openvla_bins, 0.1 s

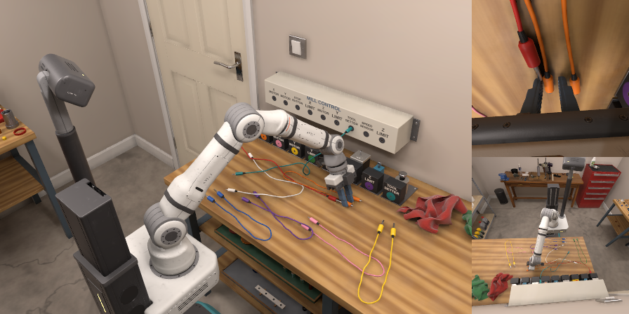R 399 158 1585, 33 89 30, 74 -44 50, 22. Base. Camera 1110, -9 -80 -59

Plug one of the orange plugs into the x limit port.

128 128 128 128 128 128 52 128 128 128
